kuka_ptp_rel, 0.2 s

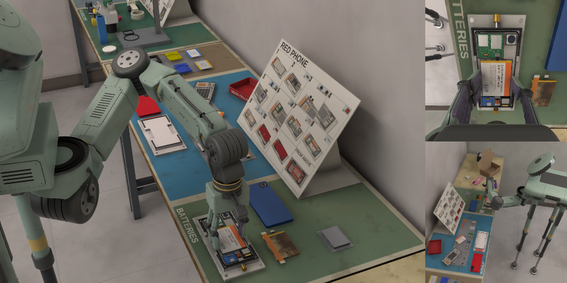R joints -64 111 82 132 -111 -82 -169, 569 -35 37, 0 0 -100, 98 18 0, 57. Torso joints 591. Base. Camera 396 -901 889, 14 82 -56, 98 -18 -3

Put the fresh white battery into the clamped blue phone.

PTP_REL {A1 -0.10, A2 -0.01, A3 -0.06, A4 0.10, A5 0.03, A6 0.03, A7 0.02}
GRIP(72.4)
